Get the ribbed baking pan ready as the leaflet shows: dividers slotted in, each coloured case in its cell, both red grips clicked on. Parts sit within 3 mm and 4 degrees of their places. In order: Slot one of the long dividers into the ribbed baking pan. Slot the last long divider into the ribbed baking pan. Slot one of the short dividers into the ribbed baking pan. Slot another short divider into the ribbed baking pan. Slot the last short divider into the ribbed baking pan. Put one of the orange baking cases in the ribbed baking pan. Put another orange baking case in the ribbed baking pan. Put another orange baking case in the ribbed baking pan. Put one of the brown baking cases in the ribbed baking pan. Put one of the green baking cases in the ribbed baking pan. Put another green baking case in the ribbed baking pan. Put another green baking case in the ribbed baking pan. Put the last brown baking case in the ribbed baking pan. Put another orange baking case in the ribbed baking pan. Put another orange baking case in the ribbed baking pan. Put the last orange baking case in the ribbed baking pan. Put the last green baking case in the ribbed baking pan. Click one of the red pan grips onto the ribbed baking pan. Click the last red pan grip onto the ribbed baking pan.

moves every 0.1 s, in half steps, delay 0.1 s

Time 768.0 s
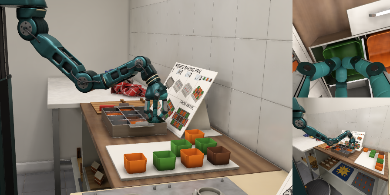C511 R513590591500600500413500549003t500490653i509505652m492505652e438554616

R508500501
hold
hold
R497498501
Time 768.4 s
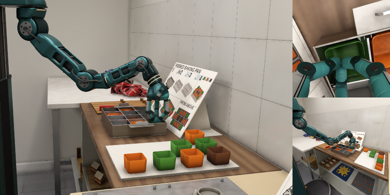C511 R515590591500600500413500549003t500490653i509505652m492505652e439553616

R494494500
R494486500
R498478499
R500470500
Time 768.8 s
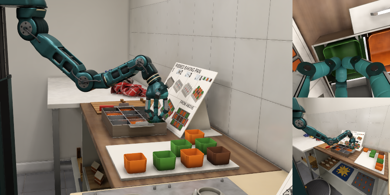C511 R514587591500600500413500549003t500490653i509505652m492505652e439553616

R500470500
R500480500
R500492500
hold
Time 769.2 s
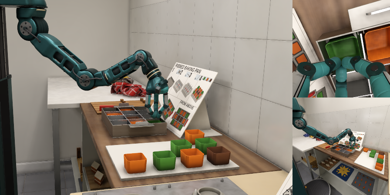C511 R514583591500600500413500549003t500490653i509505652m492505652e440551616

hold
R490478504500512500500
R474456511500524500500
R457454519500538500500
R443468526500550500500
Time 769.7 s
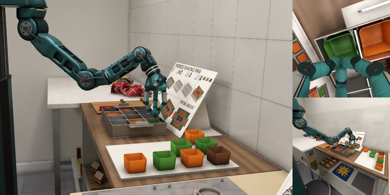C511 R511577592501600500418501558003t500490653i509505652m492505652e439552617

R436486528499558502500
R435498527499560502500
R437514526499558502500
R442528525501554503500
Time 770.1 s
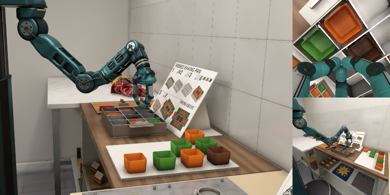C511 R498575598501600499448501585003t500490653i509505652m492505652e435558623

R455540520501542503500
R469542511499528502500
R485530505499514502500
hold
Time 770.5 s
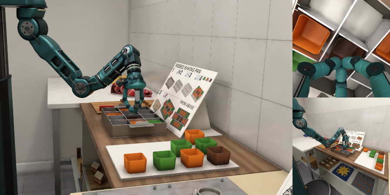C511 R489582601500600499472501596003t500490653i509505652m492505652e431563626

hold
hold
R499516502
R499532502500498500500
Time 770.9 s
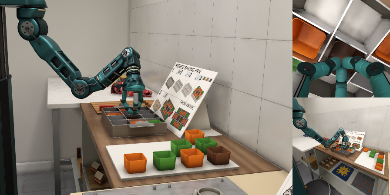C511 R489584602500600500473500596003t500490653i509505652m492505652e430563626

R499536502
R500530500
R502516494
R502506490
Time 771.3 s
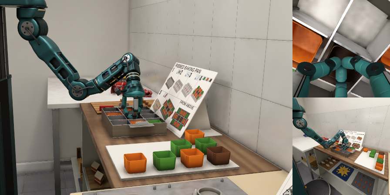C511 R489590601500600500472500596003t500490653i509505652m492505652e428565626

R503500488
R504500491
hold
R500500500
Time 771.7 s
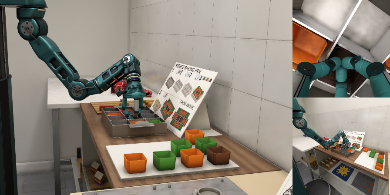C511 R490590600500600500472500596003t500490653i509505652m492505652e428565625

R496500509
R494500519
R493498521
R495500517
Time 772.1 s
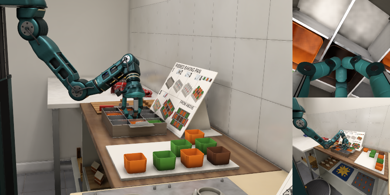C511 R489590602500600499472501596003t500490653i509505652m492505652e427565627

R495500513
R495500511
hold
hold
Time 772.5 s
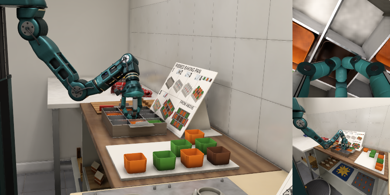C511 R488590605500600499472500596003t500490653i509505652m492505652e427566628

R502498496
R502494494
R502486494
R501476498
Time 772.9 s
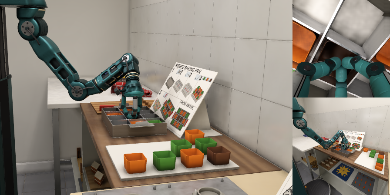C511 R489589604500600500472500596003t500490653i509505652m492505652e428565627

R500470500
R500470500
R500482500
R500494500
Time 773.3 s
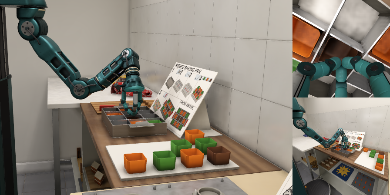C511 R489583604500600499472501596003t500490653i509505652m492505652e430563627

hold
hold
R500500500500488500500
R503498499500474500500
R503498499500460500500
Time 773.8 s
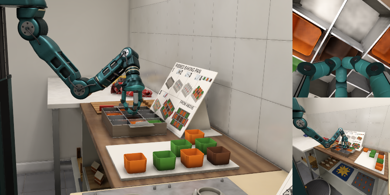C511 R489583604500600499467500594003t500490653i509505652m492505652e430563627

R503500497500450500500
R503500497500444500500
R505498498500444500500
R505498498500446500500
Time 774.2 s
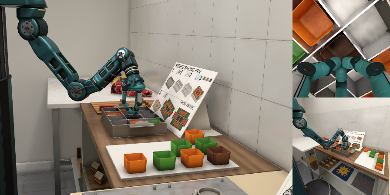C511 R490583603500600499436500577003t500490653i509505652m492505652e427565625

R503500497503450499500
R503500499503458499500
R503498499500470500500
hold
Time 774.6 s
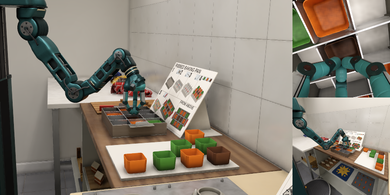C511 R490583603500600500413500550003t500490653i509505652m492505652e425567622

R500500500500496500500
hold
hold
R500516500
R498532499
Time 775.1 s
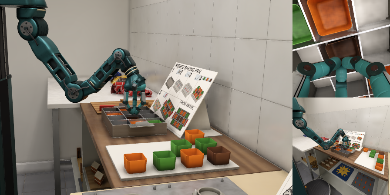C511 R490583603500600500412500548003t500490653i509505652m492505652e425567622

R498538499
R500530500
R504516502
R508506501
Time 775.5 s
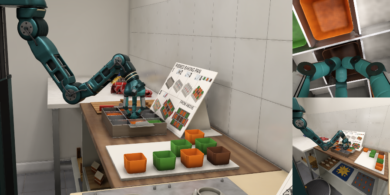C511 R490590603500600500412500548003t500490653i509505652m492505652e422569623

R510500502
hold
R504500502
hold
